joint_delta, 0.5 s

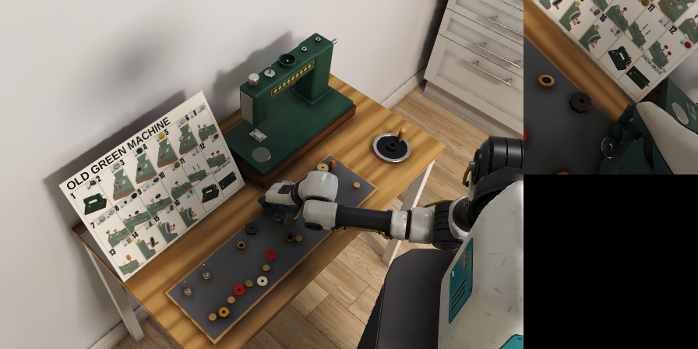R joints -6 18 87 2 -47 27, 406 -380 9, 0 0 -100, 94 -35 0, 20, tips 17 22 107, 17 71 108, 6 43 75, -10 40 66, -21 39 59. Torso joints 427. Base. Camera 261 391 1222, 15 -59 -80, -97 -24 0

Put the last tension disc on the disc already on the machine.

R503498493498505499492t500505500i500495500m500500500r500500500l500500500 B500500500
